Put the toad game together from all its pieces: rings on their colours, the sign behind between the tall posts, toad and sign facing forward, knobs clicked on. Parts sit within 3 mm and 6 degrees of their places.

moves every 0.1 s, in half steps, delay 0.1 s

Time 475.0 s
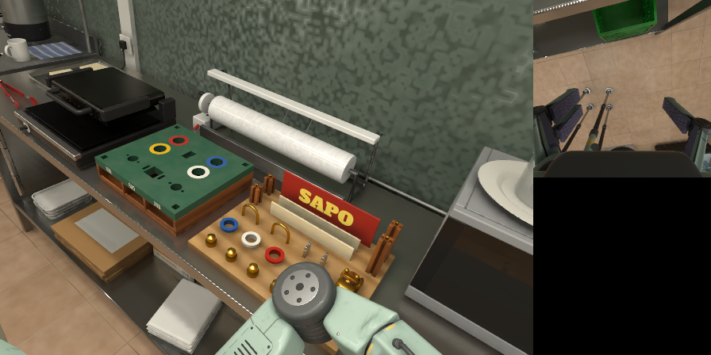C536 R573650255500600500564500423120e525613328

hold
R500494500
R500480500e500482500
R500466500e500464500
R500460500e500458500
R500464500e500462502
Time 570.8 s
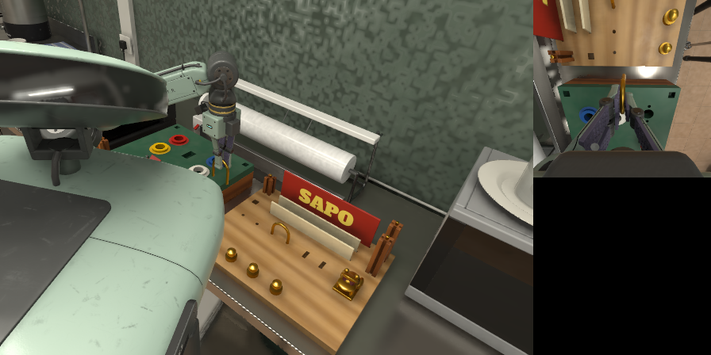C536 R476627444501600501438501422006e396602420

R400480545e442496447
R398484547502500500500e446492444
R398484547502500500500e455498453
R402484545e463500458
R400486547502500500500e469492454
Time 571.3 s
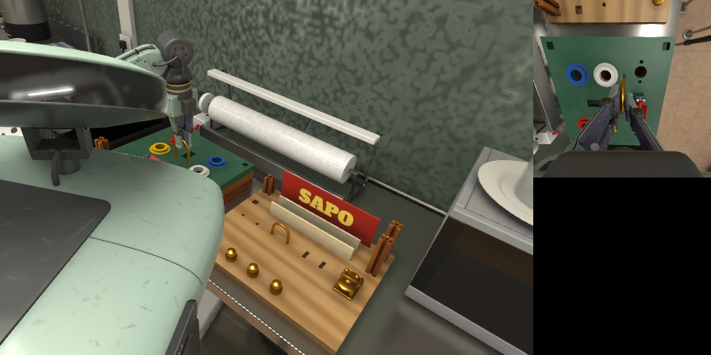C536 R446622458502600502438503422006e382601406

R400490545502500500500e474498463
R400496545504500500500e475510473
R400506547e479500469
R407524544502500500500e479502469
R419540537502500498500e478520481
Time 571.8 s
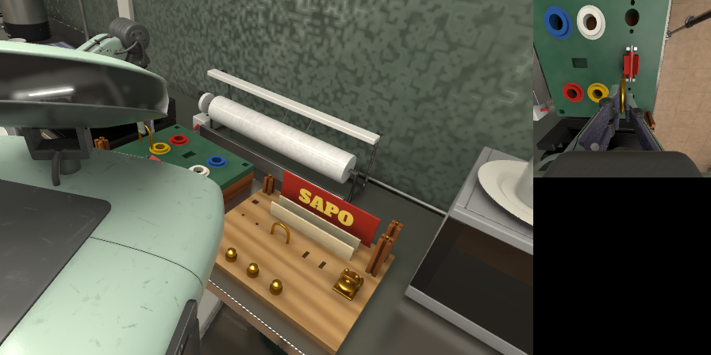C536 R419624469504600504438505422006e376602397

R445554526e477534489
R470562515e479536492
R491548505
R500528500
R502514500
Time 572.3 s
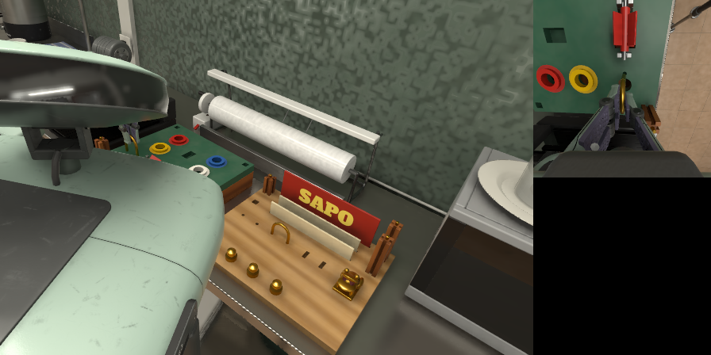C536 R413636472504600504438506422006e372609396

R500506500
R500502500
hold
R500500500
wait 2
R500502500
R500504498
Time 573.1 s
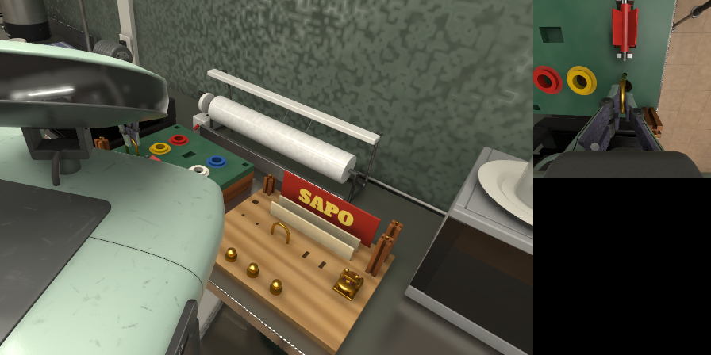C536 R413637472504600504438506422006e371610396

R500506498
R500508498e499496494
R500512500e499494494
R500510500e499494494
R500512500e499496494
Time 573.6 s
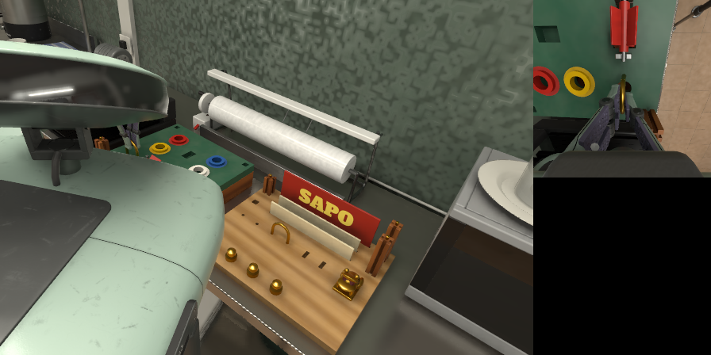C536 R413639472504600504438506422006e371609394

R500514500e499496494
R500516500e498498496
R500516500e498498496
R500518500
R500518500
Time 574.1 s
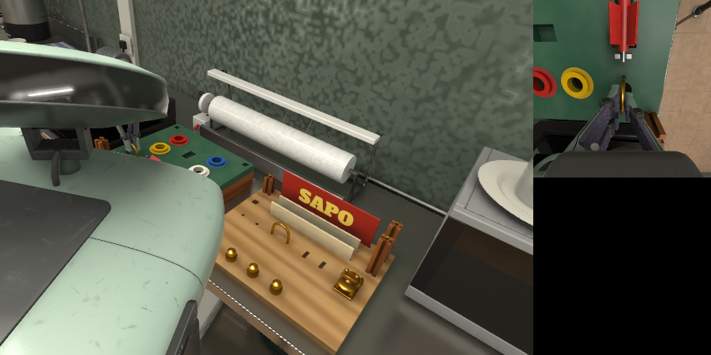C536 R413642472504600505438506422006e371608393

R500520502
R500518502
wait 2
R500512500
R500504500
R500500500
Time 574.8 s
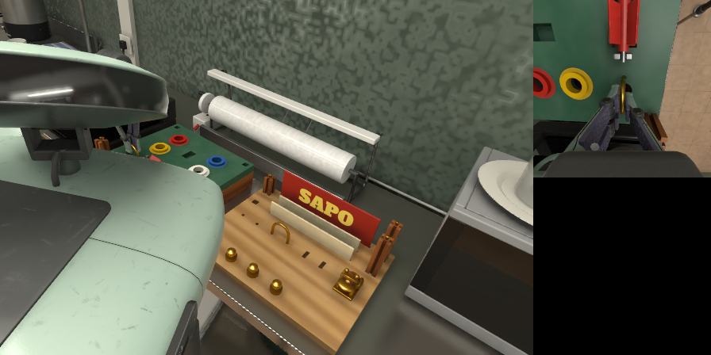C536 R413642472504600505438506422006e370609393

R500498500
R500496500
hold
hold
R500496498500500502510
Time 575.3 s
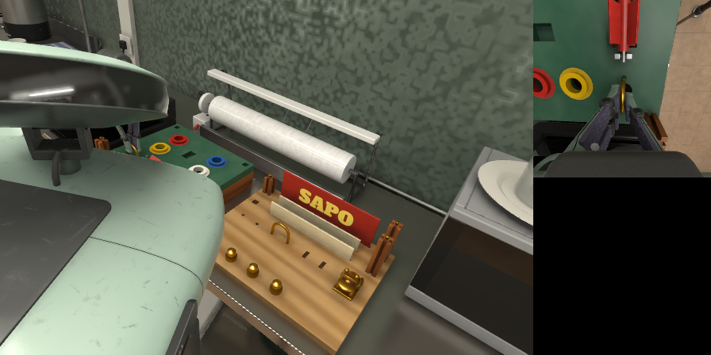C536 R413642472504600504438506422006e371609393

R500496498500500502507
hold
hold
R500496500498500502507
R500484500493500505500
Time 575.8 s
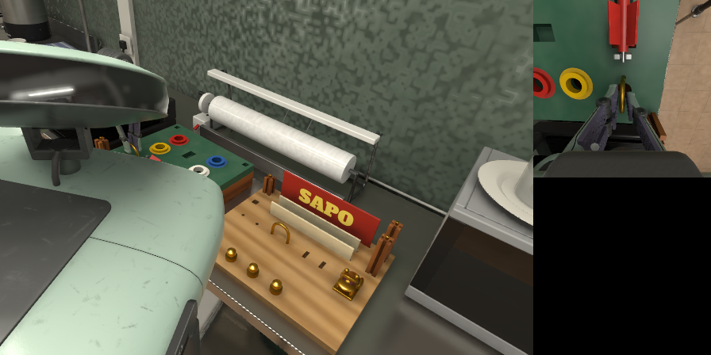C536 R413640472502600503438503422018e371608394

R509464495493500505500e521468512
R523446489496500504500e522460504
R545444475e520464502
R571456464e518468502
R587474457e518472504
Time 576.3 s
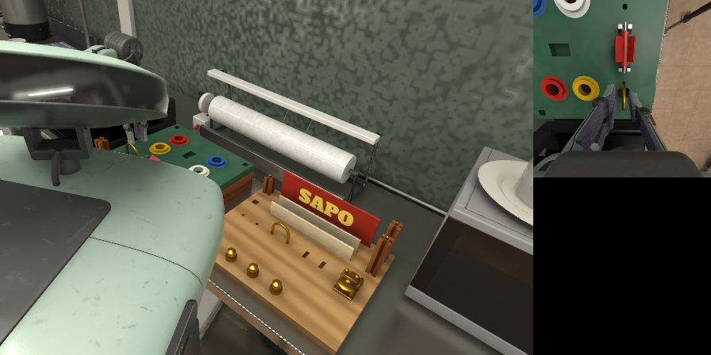C536 R422629467500600500438500422020e376599395

R596488452e517476506
R592500452e517482508
R594506452e521482512
R594512452e519500528
R594514452e522512541
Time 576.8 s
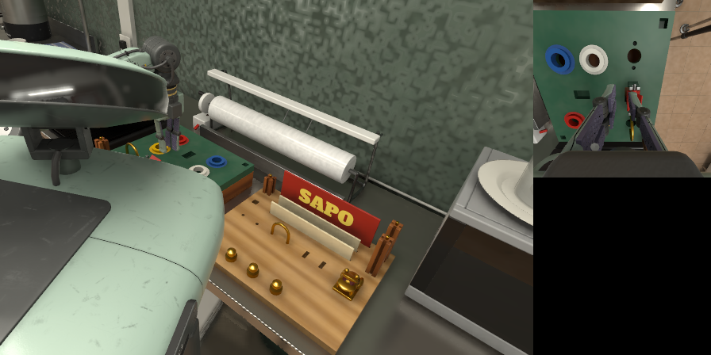C536 R449628453499600500438500422020e382594399

R596516452e528506541
R594516452e535512550
R596514450e541506551
R596516452e550504554
R592514452e556506555
